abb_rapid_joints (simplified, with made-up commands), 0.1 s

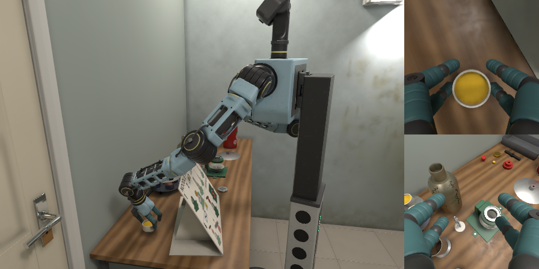R joints -14 16 -37 134 -44 -85 147, 413 -180 301, 74 -34 -58, -42 -91 0, 67, tips 19 -42 131, 19 42 131, -19 42 131, -19 -42 131. L joints 26 34 -27 41 72 -71 -26, 438 357 38, -3 -42 -91, -100 7 0, 33, tips 19 26 130, 19 -23 129, -19 -32 131, -19 32 131. Torso joints 871. Base. Camera -218 1105 684, 47 -84 -28, -88 -48 -1
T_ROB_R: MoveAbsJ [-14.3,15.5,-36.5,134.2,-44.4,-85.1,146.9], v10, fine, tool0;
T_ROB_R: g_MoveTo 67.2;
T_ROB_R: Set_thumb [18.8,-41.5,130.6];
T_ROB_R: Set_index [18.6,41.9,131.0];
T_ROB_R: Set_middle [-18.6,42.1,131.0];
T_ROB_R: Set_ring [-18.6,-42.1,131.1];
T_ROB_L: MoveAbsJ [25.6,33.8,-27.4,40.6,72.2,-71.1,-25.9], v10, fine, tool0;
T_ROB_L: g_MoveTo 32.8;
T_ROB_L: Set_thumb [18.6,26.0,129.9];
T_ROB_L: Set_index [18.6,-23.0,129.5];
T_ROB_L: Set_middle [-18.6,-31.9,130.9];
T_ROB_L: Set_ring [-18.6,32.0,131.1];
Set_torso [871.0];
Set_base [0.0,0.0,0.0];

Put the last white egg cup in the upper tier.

T_ROB_R: g_MoveTo 67.6;
T_ROB_R: Set_thumb [18.8,-41.7,130.6];
T_ROB_R: Set_index [18.6,41.6,130.9];
T_ROB_R: Set_ring [-18.6,-42.9,131.0];
T_ROB_L: MoveAbsJ [25.7,33.7,-27.4,40.5,72.2,-71.1,-25.9], v10, fine, tool0;
T_ROB_L: g_MoveTo 27.5;
T_ROB_L: Set_thumb [18.6,24.2,129.2];
T_ROB_L: Set_index [18.6,-18.8,128.3];
T_ROB_L: Set_middle [-18.6,-19.5,128.3];
T_ROB_L: Set_ring [-18.6,19.5,128.4];
Set_base [0.1,0.0,0.0];
